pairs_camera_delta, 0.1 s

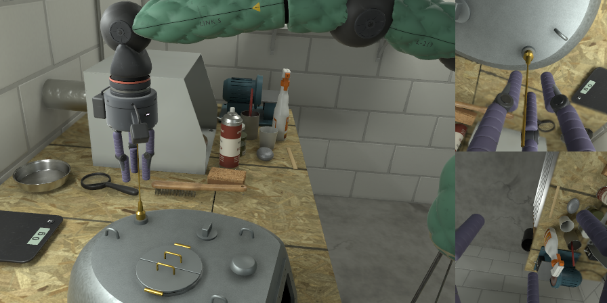R 383 -343 1059, -5 90 42, -75 24 -61, 102. L -163 35 684, -5 90 43, -68 28 -67, 25. Camera 587, 6 -90 -42

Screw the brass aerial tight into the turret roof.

R: position x=+0 y=+0 z=+0 rotation rx=+0.0 ry=+0.0 rz=+0.1 grip=+1 | L: position x=+2 y=+0 z=-1 rotation rx=+1.0 ry=-16.8 rz=-8.0
